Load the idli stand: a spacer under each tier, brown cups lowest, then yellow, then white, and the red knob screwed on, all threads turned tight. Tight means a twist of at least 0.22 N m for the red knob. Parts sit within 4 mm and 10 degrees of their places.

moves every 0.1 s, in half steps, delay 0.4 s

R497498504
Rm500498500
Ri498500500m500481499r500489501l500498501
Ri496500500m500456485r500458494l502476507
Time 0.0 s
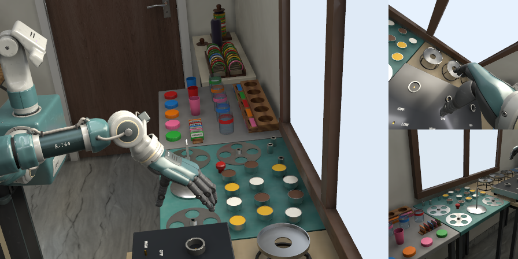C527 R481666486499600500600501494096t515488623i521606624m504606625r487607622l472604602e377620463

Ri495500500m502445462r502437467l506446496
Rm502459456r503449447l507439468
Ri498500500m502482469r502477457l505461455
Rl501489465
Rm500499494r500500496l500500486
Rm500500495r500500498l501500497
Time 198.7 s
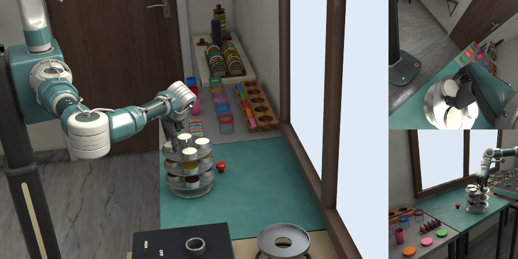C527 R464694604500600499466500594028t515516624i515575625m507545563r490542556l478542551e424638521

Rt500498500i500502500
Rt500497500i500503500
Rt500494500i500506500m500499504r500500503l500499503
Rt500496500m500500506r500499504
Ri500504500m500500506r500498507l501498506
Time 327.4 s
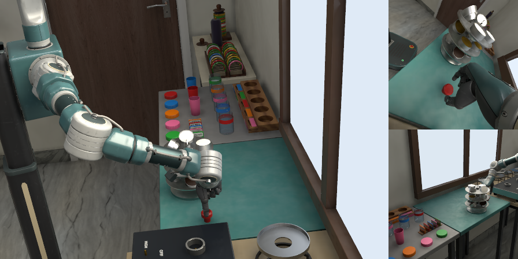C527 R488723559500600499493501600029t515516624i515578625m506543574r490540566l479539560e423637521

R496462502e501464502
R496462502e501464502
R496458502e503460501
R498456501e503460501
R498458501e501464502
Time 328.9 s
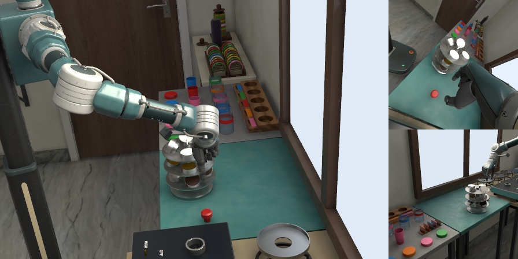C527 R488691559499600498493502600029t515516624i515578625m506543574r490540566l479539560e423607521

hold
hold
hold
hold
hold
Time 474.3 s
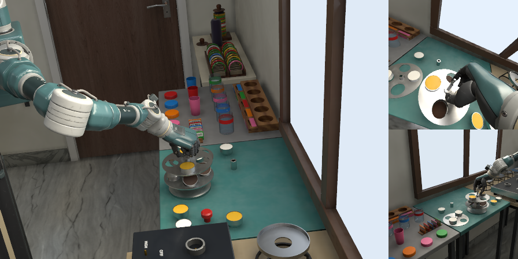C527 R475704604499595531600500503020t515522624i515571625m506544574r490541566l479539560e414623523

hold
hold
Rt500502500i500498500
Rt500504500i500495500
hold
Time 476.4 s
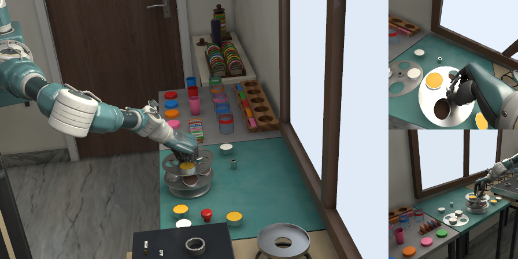C527 R475708605499595531600499503008t516529624i516561626m506544570r490541562l479540556e416624524

hold
hold
Rm500501499r499501499l500501499
R498500501501500502500
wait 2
R496498502
hold
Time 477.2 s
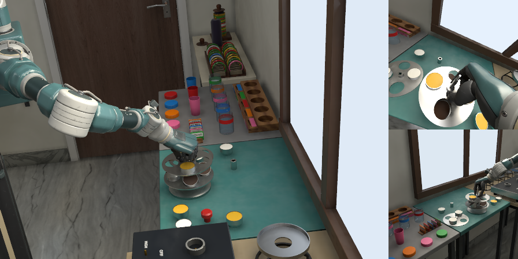C527 R475708605500595531600499503009t515529624i516561625m506544564r490541558l479541552e416624524

hold
R498496501
hold
R498494501
R496492502
Rt502508498r500501499
R497492504t502510498i501490497
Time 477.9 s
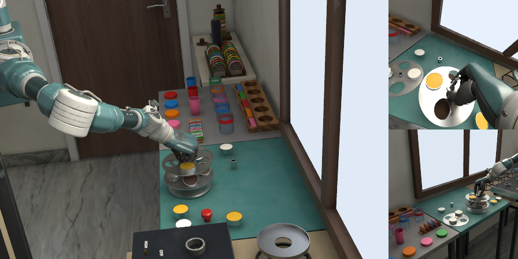C527 R475708605499595531600500503009t515529624i516561625m506545564r490542557l478541552e416624524

R498490501t502511497i502488496m500500499
R498490501t502513497i502487496
R498490501t502515496i503485495
Rt502513497i502487496
Rt502514496i502485495
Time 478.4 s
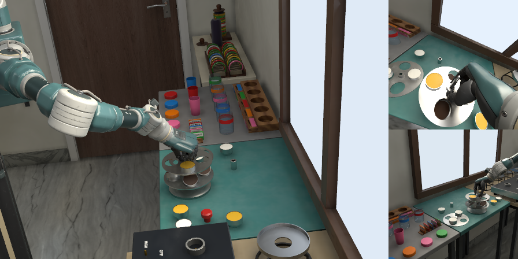C527 R475707605499595531600500503009t516529624i515561625m506545564r490543557l478541551e416624524

Rt502516495i502484494
R496498502
hold
hold
R496494502
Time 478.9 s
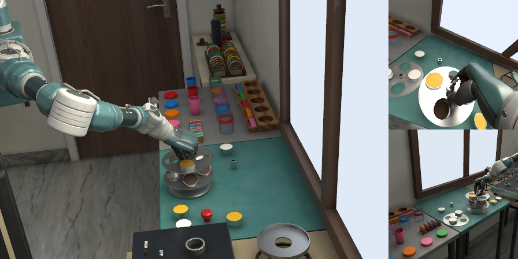C527 R475706605499595531600500503008t516529624i515561625m506545563r490543557l478541551e416623524

R496488502
R496484502
R496484502
R496486502
R498486501
R498486501
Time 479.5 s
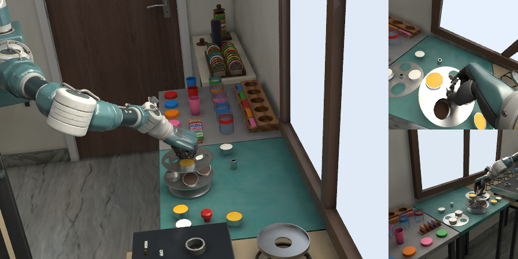C527 R475705605499595531600500503008t516529624i515561625m506545563r490543557l478541551e415623523

R498484501
R496484502
R496484502
R496486502
R498484501
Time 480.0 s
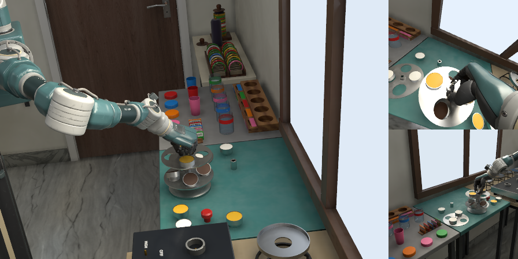C527 R475702605499595531600500503008t516530624i515561625m506545563r490543557l478541551e415622523

R496484502
R496484502
R496486502
R498486501
R496486502
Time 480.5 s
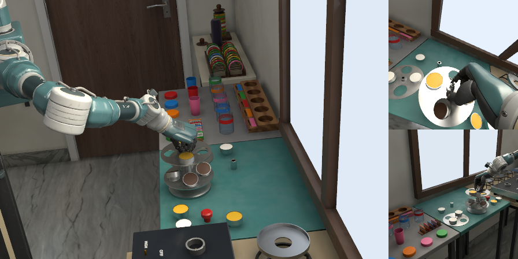C527 R475699605499595531600500503008t516530624i515561625m506545563r490543557l478541551e414621522

R496486502
R496486502
R498486501
R498486501
R496486502
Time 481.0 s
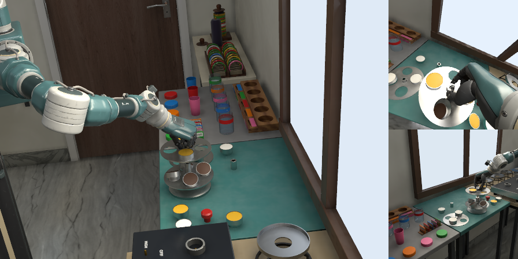C527 R475696605499595531600500504008t516530624i515561625m506545563r490543557l478541551e413620521

R496486502
R496486502
hold
R496494502
hold
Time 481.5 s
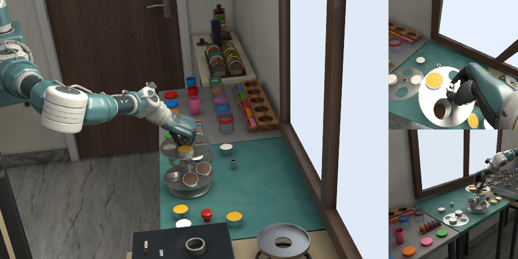C527 R475693605499595531600500503008t516530624i515561625m506545563r490543557l478541551e412620521

hold
hold
hold
R498492501
R498488501
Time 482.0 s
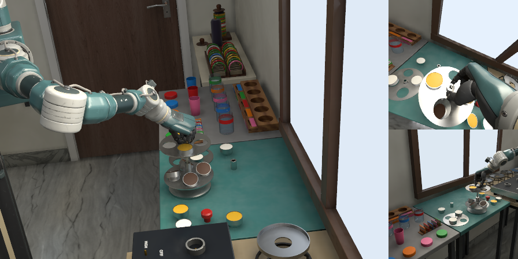C527 R475692605499595531600500503008t516530624i515561625m506545563r490543557l478541551e412619520

R498482501499500498500
R496480502
R496476502
R496474502
R496472502
R496472502
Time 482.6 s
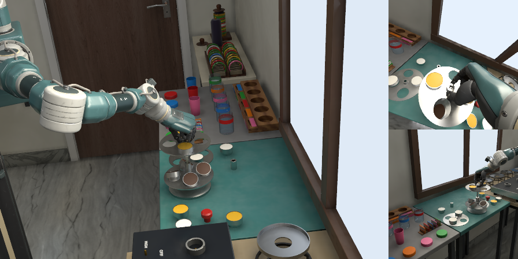C527 R475690605499595531600500504008t516530624i515561625m506545563r490543557l478541551e412619520

R498472501
R498474501
R500472500
R504472500
R516476496
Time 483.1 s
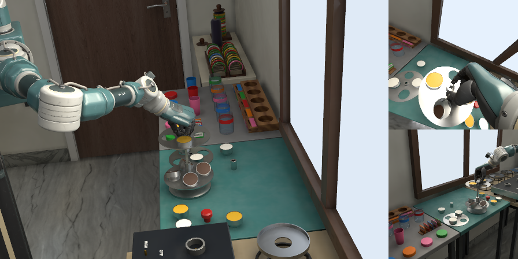C527 R475684605499595531600500503008t516530624i515561625m506545563r490543557l478541551e411618519

R530486493
R545492487
R558496485
R567496481
R569496482
